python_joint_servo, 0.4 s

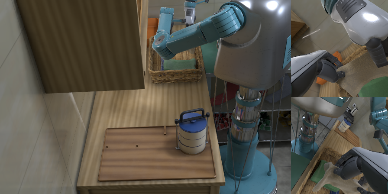R joints 58 30 -61 92 84 -85 -59, 423 -104 237, 9 -14 -99, -37 91 -17, 1, tips 16 40 123, 22 56 126, 5 56 125. L joints 57 15 -67 83 47 -51 14, 524 -46 237, 9 -15 -99, -66 73 -16, 2, tips 16 -41 123, 24 -57 125, 3 -58 125. Torso joints 454. Base. Camera -564 1363 1221, 53 -57 -63, -77 -64 -7
right.servo_j([1.014, 0.520, -1.066, 1.610, 1.461, -1.478, -1.037])
right.gripper.move(0.001)
right.move_thumb(0.016, 0.040, 0.123)
right.move_index(0.022, 0.056, 0.126)
right.move_middle(0.005, 0.056, 0.125)
left.servo_j([1.003, 0.267, -1.165, 1.453, 0.819, -0.889, 0.242])
left.gripper.move(0.002)
left.move_thumb(0.016, -0.041, 0.123)
left.move_index(0.024, -0.057, 0.125)
left.move_middle(0.003, -0.058, 0.125)
torso.move(0.454)
base.move(0.000, 0.000, 0.000)

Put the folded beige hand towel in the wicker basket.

right.servo_j([1.046, 0.505, -1.129, 1.507, 1.376, -1.498, -1.196])
right.gripper.move(0.000)
right.move_thumb(0.020, 0.072, 0.106)
right.move_index(0.019, 0.033, 0.114)
right.move_middle(0.005, 0.044, 0.119)
left.servo_j([0.901, 0.205, -1.129, 1.352, 0.626, -0.703, 0.338])
left.gripper.move(0.000)
left.move_thumb(0.020, -0.072, 0.107)
left.move_index(0.019, -0.036, 0.115)
left.move_middle(0.004, -0.045, 0.119)
